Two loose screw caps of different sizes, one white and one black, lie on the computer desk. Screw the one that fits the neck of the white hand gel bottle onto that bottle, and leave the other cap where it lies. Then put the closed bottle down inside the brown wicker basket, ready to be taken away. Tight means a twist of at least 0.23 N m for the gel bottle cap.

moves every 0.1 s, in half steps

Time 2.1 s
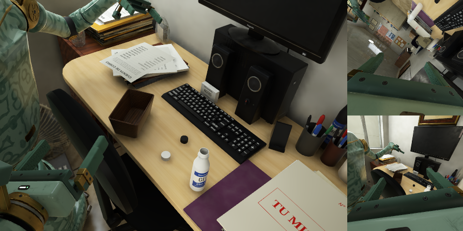C543 R461591331521507598592465482110e401641286 L483604483551513415574544551110e397640526

hold
R508504506499502501500 L500506489501496504500
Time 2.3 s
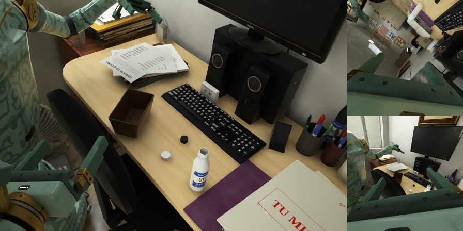C543 R461591331521507597592465482110e401641286 L483604483551513415574544551110e397640526

R522512512497504506496 L503518473504492510494
R542520522495508510500 L505532452506488516500
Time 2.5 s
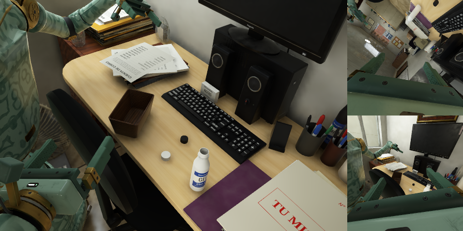C543 R465593333523509597593468481106e402641287 L484607479553518417570547555104e396640526

R560528530495512513494 L507544434510482523496
R568534533494512514500 L508550422510478526500
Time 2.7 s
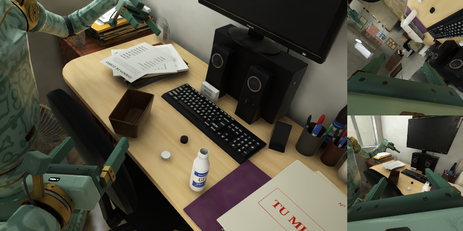C543 R472596336527512596593472478104e404641288 L485612471557526422561550562100e395640526

R571536533492514515497 L508554420510478529496
R571536536492514515500e536498521 L508554420510478529500e529482506
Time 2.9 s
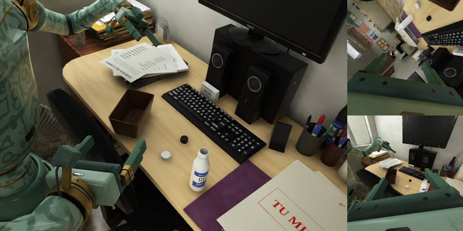C543 R480600340530517594594477474101e408640290 L486619462560536428549554568096e396638527

R571536536492514515500e537498526 L506552421510478529497e547484498
R565542533492514515500e530500524 L505550420509478527500e563488489
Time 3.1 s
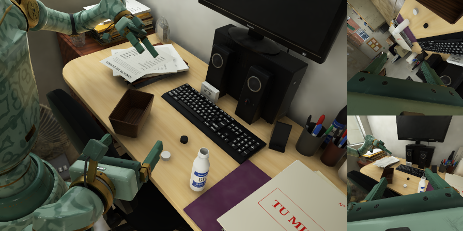C543 R485603344532520592594480471101e412640293 L487624455561543433540556573093e402636527

R558548528492514512496 L505550420509478527496e576496474
R551558526494510511500 L505550420510478529500e587508456
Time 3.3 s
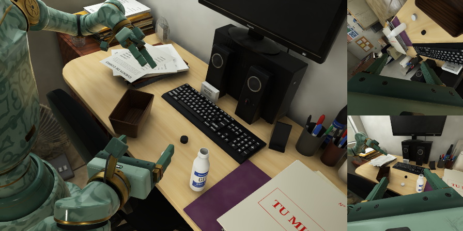C543 R492608347536524590593484467097e415640295 L487630446561552440528557578089e410636524

R544568525495510510500 L505552420510478529496e593512439
R540572523497510508500 L503552421510478529500e589512429
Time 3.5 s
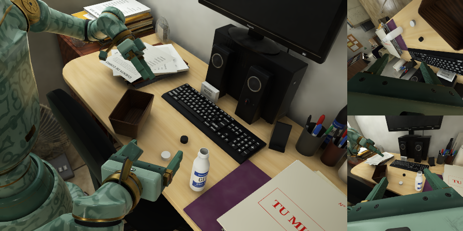C543 R498618350538528588592488464097e416642298 L488638436559563450512555583085e420638518

R539572522497508508496 L503550424511478530495e588496430
R539570522494508508500 L506548432511480530500e585468444
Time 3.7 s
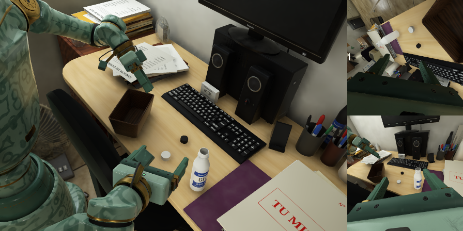C543 R503626353539530587592490462093e417644301 L489643428555572458498552585080e429638510

R539572524494508508497 L514546447510480529495e576452455
R539572524495508510500 L517546460510480529500e564456455
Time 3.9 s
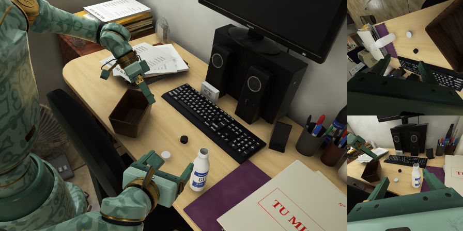C543 R507634356541533585591492459090e418645304 L491649423551579465486548587075e438633505

R539572522495508510500 L519544464511480530496e555466447
R539570522495508507500 L519542464511480530500e551468443
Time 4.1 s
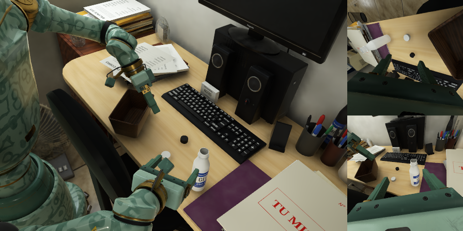C543 R512642358542536583590495457090e419646307 L494654419544586473473541587071e444629500

R537570523495508507496 L519542464511480530495e548464443
R537572523495508510500 L518544467513480529500e544464441
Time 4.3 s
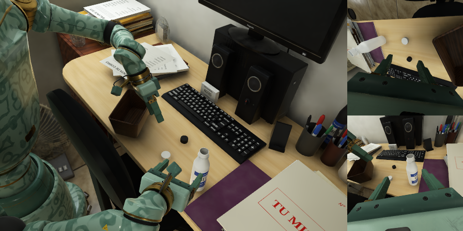C543 R516650361543539582589497455086e421647311 L496659415535591480462534586066e450625493

R539570522495508510500 L518542467512480527495e537464436
R532562520495508507500 L517542465510480529500e531466433
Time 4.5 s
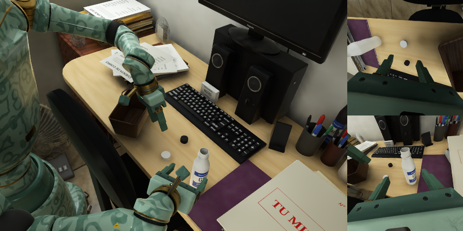C543 R520657363544541580588499452086e424647315 L498663412527595487451525584061e454621486

R525546515496506504500 L516540464510480529495e529466428
R514528509497504503500 L516542464513480529500e525470420
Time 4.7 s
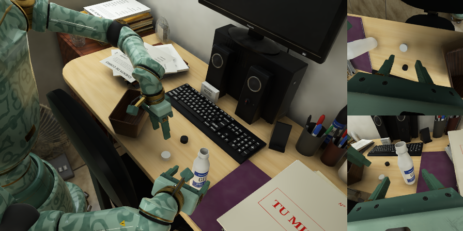C543 R523662365545543578587500451086e425647318 L501668408517598492442516580056e458618478

R506510503 L519542464513480529500e517476412
L515534470509482524500e508488420
